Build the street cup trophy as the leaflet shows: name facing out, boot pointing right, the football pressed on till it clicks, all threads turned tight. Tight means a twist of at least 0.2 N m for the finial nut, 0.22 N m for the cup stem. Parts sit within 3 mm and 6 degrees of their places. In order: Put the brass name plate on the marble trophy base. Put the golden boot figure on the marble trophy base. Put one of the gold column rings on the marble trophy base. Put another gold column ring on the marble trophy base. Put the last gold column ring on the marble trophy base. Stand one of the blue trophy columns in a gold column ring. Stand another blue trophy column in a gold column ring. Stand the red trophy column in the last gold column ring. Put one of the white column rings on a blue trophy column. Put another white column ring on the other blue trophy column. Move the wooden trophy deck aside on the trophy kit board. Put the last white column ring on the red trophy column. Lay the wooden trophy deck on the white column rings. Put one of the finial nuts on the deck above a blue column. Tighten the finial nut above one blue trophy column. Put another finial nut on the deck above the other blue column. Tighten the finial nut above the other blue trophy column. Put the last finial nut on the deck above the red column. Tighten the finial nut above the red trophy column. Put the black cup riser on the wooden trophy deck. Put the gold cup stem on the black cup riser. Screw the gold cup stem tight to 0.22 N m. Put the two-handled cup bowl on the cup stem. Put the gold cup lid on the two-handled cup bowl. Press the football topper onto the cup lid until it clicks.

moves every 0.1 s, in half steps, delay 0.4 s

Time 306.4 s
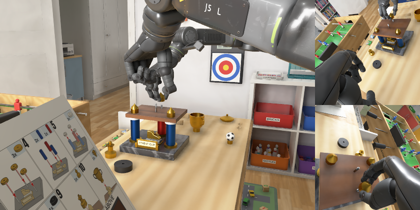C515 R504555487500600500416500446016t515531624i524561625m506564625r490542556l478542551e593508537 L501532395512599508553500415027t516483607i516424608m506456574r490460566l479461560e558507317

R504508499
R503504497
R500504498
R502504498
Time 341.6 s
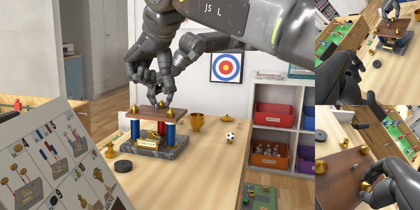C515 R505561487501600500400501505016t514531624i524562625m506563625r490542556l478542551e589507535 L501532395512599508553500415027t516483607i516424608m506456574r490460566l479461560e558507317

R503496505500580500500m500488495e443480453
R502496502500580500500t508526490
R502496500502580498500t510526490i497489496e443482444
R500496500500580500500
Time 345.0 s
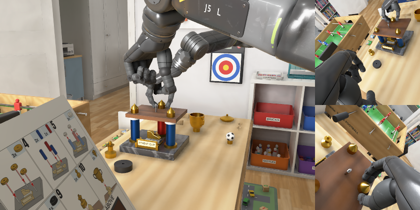C515 R504561488499600501402499521029t515525625i524568625m507569625r490541566l479539560e589503534 L501532395512599508553500415027t516483607i516424608m506456574r490460566l479461560e558507317

hold
R500498498500504498500t500505500i500497501m500496501
R501496496498506498500
R501496496498508498500t500506500i500495500m500495500
R501496496500508500500t500500499i500494500m500494500
R500496498500510500500t501506498i499496499m499497499l500500499
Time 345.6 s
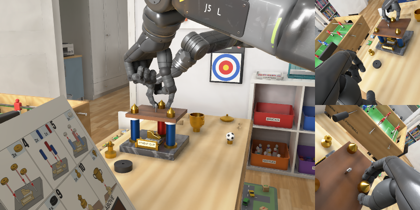C515 R505561488500600501402500522028t515525625i524568625m507569625r490541566l479539560e589503534 L501532395512599508553500415027t516483607i516424608m506456574r490460566l479461560e558507317

R500498498500514500500t502517495i499493498m499494497r500500498l500500498
R502498498500532500500t503527491i498489496m499490495r500500497l501500497e476484480
R502496498502554500500t503527490i498489496m500490495
R502496498502568500500t504527490i498488495m500489495r500500497l501501497
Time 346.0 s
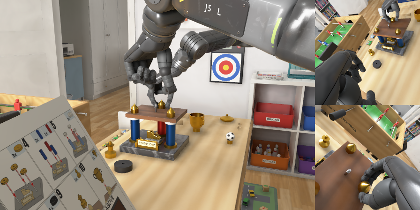C515 R504561488501600500404501528020t514527624i524563626m507563626r490541566l479539560e587503533 L501532395512599508553500415027t516483607i516424608m506456574r490460566l479461560e558507317

R500496500502572500500i498487495r500500497
R502496502502572500500t508525491m499488495l500500498
R503496503500574500500t511525491i497489496r500500497l500500498e447486453
R504494501500574500500
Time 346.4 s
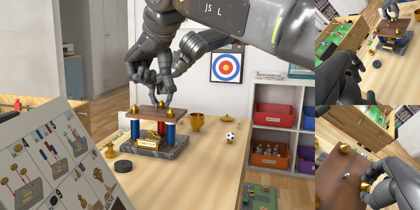C515 R504561487501600500420501560015t510531623i525561625m506563625r490540562l479539556e581500529 L501532395512599508553500415027t516483607i516424608m506456574r490460566l479461560e558507317

R502494498500568500500t514525491m500491496r500501497l500501498
R500496498502546498500
R498494498t515524491i496487496m500495498r500501498l500501498
Rt516523492
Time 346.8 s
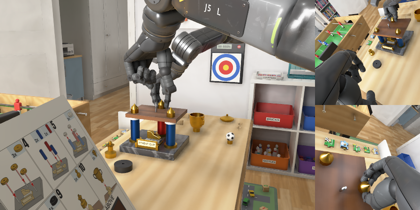C515 R505561488500600500457500590012t508533623i525561625m505558623r490540559l479540554e572498521 L501532395512599508553500415027t516483607i516424608m506456574r490460566l479461560e558507317

Rt517522492i497488496m500495498r499501498l500501499
Rt517521493i497489496m500496499l500501499
Rt509511497i498494498m500498499r500501500 L513490499
Rt499500500i499500500m499500500r501499501l500499500 L533478499
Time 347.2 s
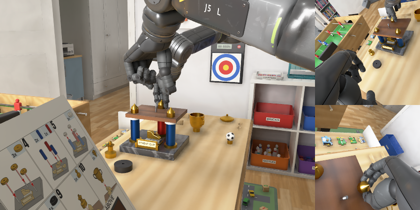C515 R505561488501600501470500595012t507533623i524562625m505558623r490541557l479541552e568498517 L501532395512599508553500415027t516483607i516424608m506456574r490460566l479461560e558507317

Rt500499500i500501500m500501500l500499501 L561458501
Rt501499500i500502500m500502500 L584444502500498500500
Rt502499500i500502500m500503500 L598432503
R500494498t502498500i500503500m500503500 L604432502e528460467
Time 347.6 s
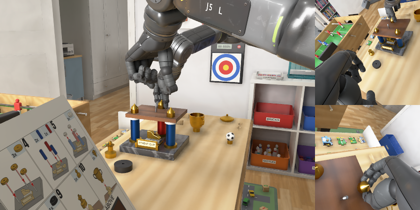C515 R505561488501600501470500595013t506532623i524562625m505559624r490542557l478542551e568498517 L503530395512599508553500415027t516483607i516424608m506456574r490460566l479461560e559506316

R501486496t505491500i500508500m501510500r499500503l501500502e500488498 L594438502
R499472494t508485500i500513500m501518501r499499504l500499503 L573452502498500500500
R492460480500496502500t508481500i500517500m501520501r500498504l500499503 L547466500
R480460459500492500500t504485501i499514500m500515501r500500505l501498503 L523484499
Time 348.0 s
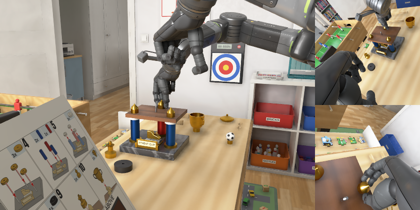C515 R505561488501600500470500595020t507528623i524565625m505562624r491541557l478541552e568498517 L523517396511599508554501416027t516483607i516424608m506456574r490460566l479461560e564500309

R468464433500486500500t501492501r500500504l501498503
R456472412500482500500r500501503l501499503 L502498498
R452486403500480500500i500501500r500500502e455490427
R452498401500480500500t501500500e456494421
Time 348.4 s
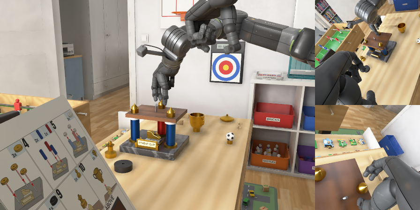C515 R502554483501600500467500594059t515509624i524583625m506584625r490540563l479539556e567494514 L531512397511599507554500416027t516483607i516424608m506456574r490460566l479461560e566496307

R452508401500480500500l500500501
R452518401500480502500
R453530406498480502500l500501501
R458544413498480502500
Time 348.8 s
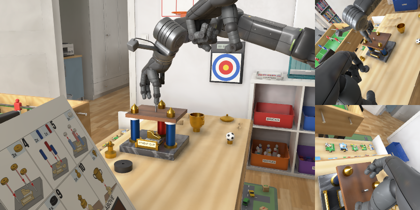C515 R492552465501600501455500589062t515508624i524585625m506585625r490540565l479538558e558492501 L531512396512599507554500416027t516483607i516424608m506456574r490460566l479461560e566496307

R460556420500482502500
R465570427500484502500e473542427
R472584443500488502500e477550436 L502498500
R480592459500492502500e484552449
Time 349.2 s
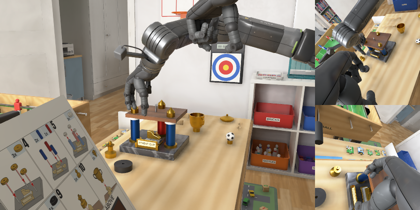C515 R484558449501600500445501583062t515508624i524585625m506585625r490540566l479539559e551497486 L531512396512599507554500416027t516483607i516424608m506456574r490460566l479461560e566496307

R489588475500494502500
R495570487
R501544496
R502520500
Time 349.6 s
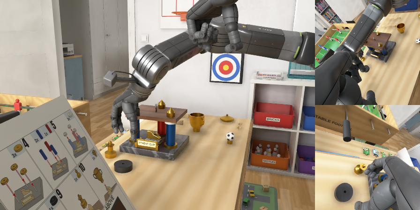C515 R478574436501600500438500578062t515508624i524585625m506585625r490540566l479539559e546506473 L531512396512599507554500416027t516483607i516424608m506456574r490460566l479461560e566496307

R502502500500500500500
hold
hold
hold
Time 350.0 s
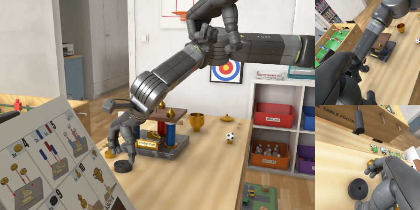C515 R477584435501600500437500577062t515508624i524585625m506585625r490540566l479539559e545512471 L531512396512599507554500416027t516483607i516424608m506456574r490460566l479461560e566496307

hold
R502498502 L502498502
L503498505
hold
R502498502
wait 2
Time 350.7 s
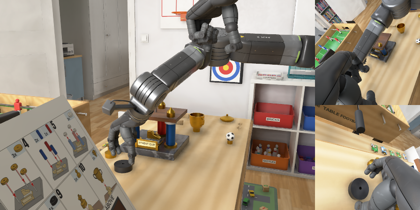C515 R477584435501600500437500577062t515508624i524585625m506585625r490540566l479539559e545512470 L531512396512599507554500416027t516483607i516424608m506456574r490460566l479461560e566496307

R502514502
R500532502500500502500
R502538500
R502526500
R502510500
